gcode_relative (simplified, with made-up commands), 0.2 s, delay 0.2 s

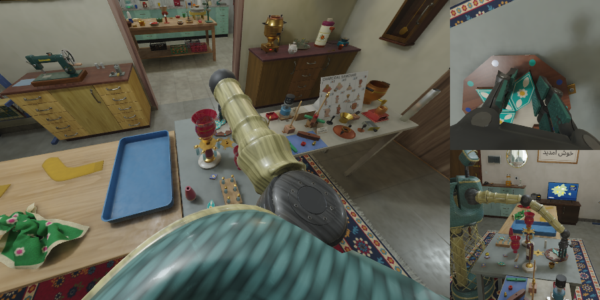R 787 -798 35, 0 0 -100, -92 -38 1, 40. Base. Head -48 49. Camera 103 -59 817, 44 -48 -76, -74 -67 0

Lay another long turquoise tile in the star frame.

G91 G1 X0.0 Y0.0 Z0.0 A0.0 B0.0 C0.0 S56.7
